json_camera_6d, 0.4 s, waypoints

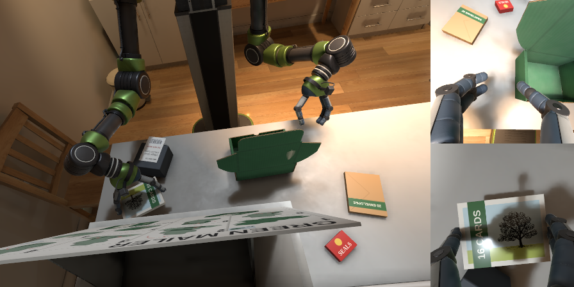R -251 187 766, 24 77 59, -90 40 -16, 126, tips 0 -77 144, 12 77 144, -12 79 143. L 341 -82 802, 3 94 35, -100 6 -7, 50, tips 0 34 146, 12 -33 147, -12 -33 147. Base. Camera 806, -12 -54 -83
{"right": {"position": [-0.251, 0.187, 0.766], "rotation": [0.358, 0.495, -0.792, -0.902, 0.403, -0.156], "gripper": 0.126, "thumb": [0.000, -0.077, 0.144], "index": [0.012, 0.077, 0.144], "middle": [-0.012, 0.079, 0.143]}, "left": {"position": [0.341, -0.082, 0.802], "rotation": [0.091, 0.349, -0.933, -0.995, 0.061, -0.075], "gripper": 0.050, "thumb": [0.000, 0.034, 0.146], "index": [0.012, -0.033, 0.147], "middle": [-0.012, -0.033, 0.147]}, "base": [0.000, 0.000, 0.000]}

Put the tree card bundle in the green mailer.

{"right": {"position": [-0.169, 0.101, 0.798], "rotation": [0.229, 0.545, -0.806, -0.952, 0.298, -0.069], "gripper": 0.124, "thumb": [0.000, -0.065, 0.148], "index": [0.012, 0.067, 0.148], "middle": [-0.012, 0.070, 0.147]}, "left": {"position": [0.341, -0.082, 0.802], "rotation": [0.092, 0.349, -0.933, -0.995, 0.061, -0.075], "gripper": 0.050, "thumb": [0.000, 0.034, 0.146], "index": [0.012, -0.033, 0.147], "middle": [-0.012, -0.033, 0.147]}, "base": [0.000, 0.000, 0.000]}
